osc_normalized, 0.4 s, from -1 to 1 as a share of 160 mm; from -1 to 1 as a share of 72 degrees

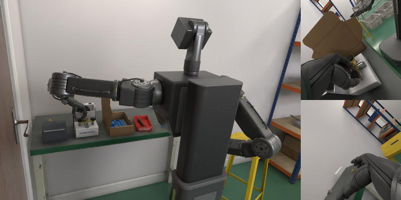R 290 -261 89, 96 28 5, 28 -96 4, 81, tips 13 -10 103, 18 89 104, 3 90 105, -11 90 102, -24 88 86. L 485 399 105, -1 0 -100, -15 99 0, 21, tips 15 -21 105, 20 -56 105, 4 -55 105, -9 -36 47, -18 -35 43. Base. Camera -691 529 653, 85 -40 -34, -40 -91 8

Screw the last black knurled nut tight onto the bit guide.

[-0.004, 0.002, 0.002, 0.000, 0.000, 0.000, -1.00, 0.000, 0.000, 0.000, 0.000, 0.000, 0.000, 0.000, 0.000, 0.000, 0.000, 0.000, 0.000, 0.000, 0.000, 0.000, -0.010, 0.007, 0.031, 0.005, 0.003, 0.610, 0.35, -0.015, 0.012, 0.000, 0.001, -0.015, 0.001, 0.000, -0.019, 0.000, 0.002, 0.002, 0.016, 0.004, 0.013, 0.018, 0.000, 0.000, 0.000]
